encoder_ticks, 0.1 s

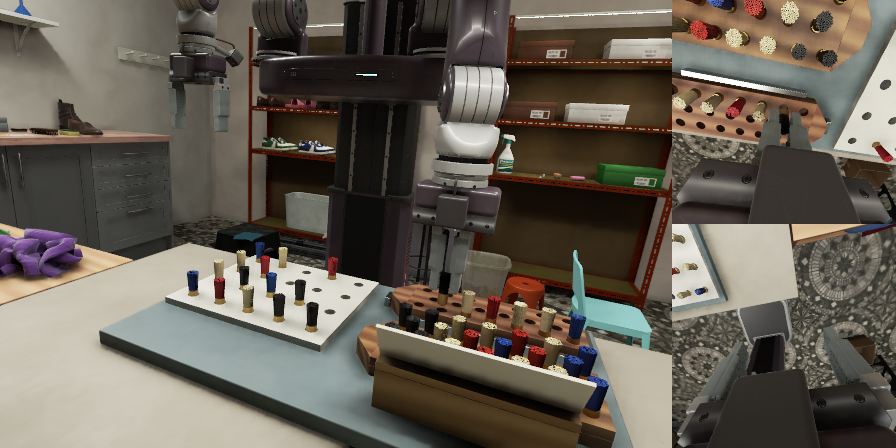R joints 3 23 22 130 0 5 -2, 317 -201 249, 0 0 -100, 0 -100 0, 94. L joints 18 50 44 71 1 14 -18, 426 304 82, 1 0 -100, 1 -100 0, 13. Torso joints 901. Base. Camera 915 362 270, -88 -39 -25, -42 91 6
2079,2311,2294,3533,2045,2103,2020,94,2248,2620,2552,2851,2056,2211,1847,13,901,0,0,2048

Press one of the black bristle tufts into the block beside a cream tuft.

2079,2311,2294,3532,2044,2104,2020,94,2250,2629,2551,2844,2056,2211,1845,0,901,0,0,2048
